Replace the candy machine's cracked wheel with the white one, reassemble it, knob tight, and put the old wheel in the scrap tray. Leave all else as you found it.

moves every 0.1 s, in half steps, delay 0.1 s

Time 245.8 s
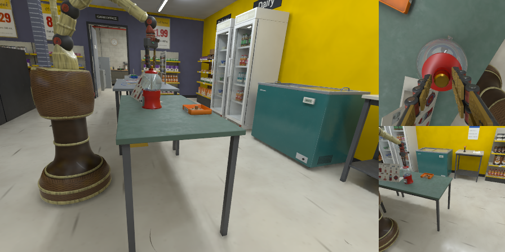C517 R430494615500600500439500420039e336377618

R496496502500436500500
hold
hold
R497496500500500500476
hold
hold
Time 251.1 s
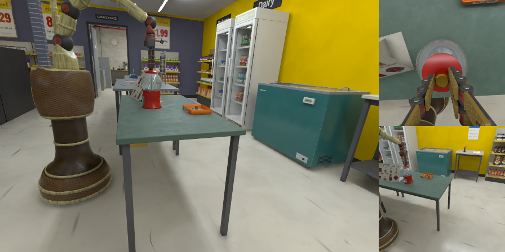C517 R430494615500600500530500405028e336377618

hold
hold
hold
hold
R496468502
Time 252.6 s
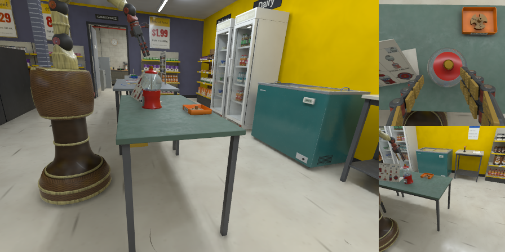C517 R418474616535593515539500408070e303361617

R460472503514492469500e432492501
R460474500515492471500
R463474500514492472500
R472480502511494478500
R480486501508496485500
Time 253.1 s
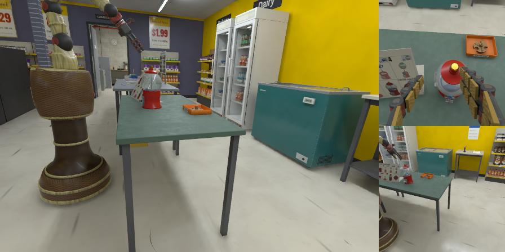C517 R408468616558576529546500411070e283359617

R492490501504498493500
hold
R497498500
hold
hold
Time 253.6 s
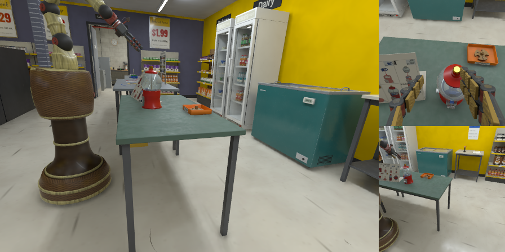C517 R406466617562571533547500412070e279360618

hold
hold
hold
hold
hold
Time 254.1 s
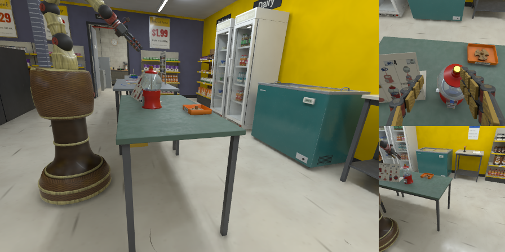C517 R406466617562571533547500412070e279360618

hold
hold
hold
hold
hold
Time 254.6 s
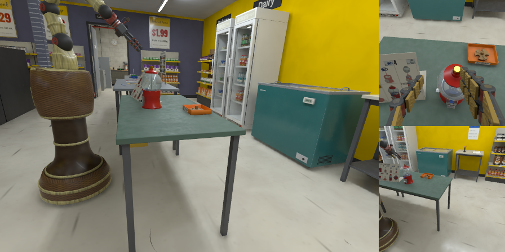C517 R406466617562571533547500412070e279360618

done
